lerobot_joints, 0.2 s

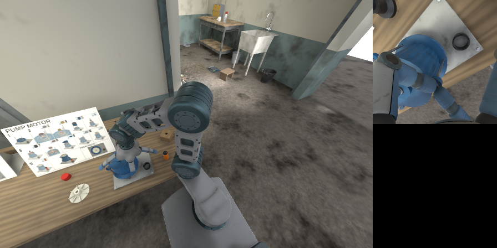R joints -12 -41 -9 138 -3 39 -128, 392 279 134, 11 20 -97, -99 -3 -11, 2, tips 0 -10 127, 126 0 136, 0 11 127, -126 0 135. Torso joints 583. Base. Camera 12 132 734, 62 -27 -74, -39 -92 0
{"j1.pos": -11.9, "j2.pos": -40.7, "j3.pos": -9.0, "j4.pos": 137.7, "j5.pos": -2.7, "j6.pos": 38.5, "j7.pos": -127.9, "grip.pos": 1, "thumb_x.pos": 0.0, "thumb_y.pos": -10.2, "thumb_z.pos": 127.2, "index_x.pos": 126.3, "index_y.pos": 0.0, "index_z.pos": 135.7, "middle_x.pos": 0.0, "middle_y.pos": 10.8, "middle_z.pos": 127.5, "ring_x.pos": -126.4, "ring_y.pos": 0.0, "ring_z.pos": 135.4, "t1.pos": 582.8, "forward.pos": 0.0, "left.pos": 0.0, "turn_left.pos": 0.0}

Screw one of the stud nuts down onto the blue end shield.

{"j1.pos": -15.1, "j2.pos": -35.4, "j3.pos": -10.0, "j4.pos": 138.9, "j5.pos": -3.3, "j6.pos": 38.4, "j7.pos": -100.7, "grip.pos": 0, "thumb_x.pos": 0.0, "thumb_y.pos": -7.6, "thumb_z.pos": 125.2, "index_x.pos": 126.6, "index_y.pos": 0.0, "index_z.pos": 135.5, "middle_x.pos": 0.0, "middle_y.pos": 5.7, "middle_z.pos": 123.3, "ring_x.pos": -126.3, "ring_y.pos": 0.0, "ring_z.pos": 135.6, "t1.pos": 582.7, "forward.pos": 0.0, "left.pos": 0.0, "turn_left.pos": 0.0}
